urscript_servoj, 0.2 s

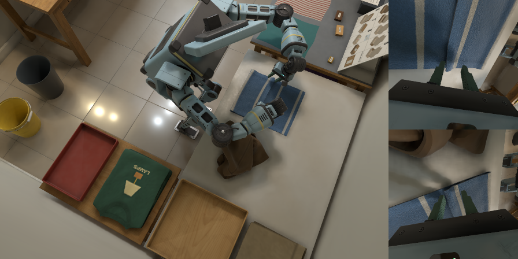R joints 120 28 -89 89 108 -101 -27, 479 -124 38, -41 0 -91, -91 0 41, 39. L joints 122 30 -89 91 -71 100 -27, 477 135 42, -40 0 -92, -92 0 40, 39. Torso joints 296. Base. Camera 548 -854 1543, -20 31 -93, 89 46 -4
servoj([2.1028, 0.4804, -1.5476, 1.5519, 1.8878, -1.7632, -0.4636]) # right
rq_move(165) # right
servoj([2.1213, 0.5165, -1.5615, 1.5835, -1.2435, 1.7498, -0.4755]) # left
rq_move(165) # left
set_torso([0.296])
set_base([0.000, 0.000, 0.0000])

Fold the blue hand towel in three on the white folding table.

servoj([2.1421, 0.4635, -1.5399, 1.5023, 1.8850, -1.7813, -0.4926]) # right
servoj([2.1549, 0.4978, -1.5459, 1.5370, -1.2506, 1.7736, -0.4972]) # left
set_torso([0.295])
